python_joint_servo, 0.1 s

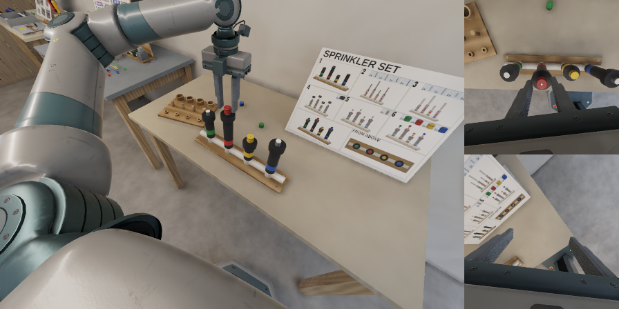R joints 142 40 -128 82 -54 95 -93, 603 -347 418, 0 0 -100, -83 -55 0, 128. L joints 103 52 -86 111 102 -100 61, 547 284 236, 0 0 -100, 1 -100 0, 42. Torso joints 652. Base. Camera 123 37 572, 56 31 -77, 48 -88 0
right.servo_j([2.478, 0.699, -2.235, 1.437, -0.934, 1.667, -1.619])
right.gripper.move(0.128)
left.servo_j([1.793, 0.907, -1.508, 1.941, 1.785, -1.737, 1.062])
left.gripper.move(0.042)
torso.move(0.652)
base.move(0.000, 0.000, 0.000)

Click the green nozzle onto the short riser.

left.servo_j([1.815, 0.881, -1.495, 1.891, 1.803, -1.766, 1.045])
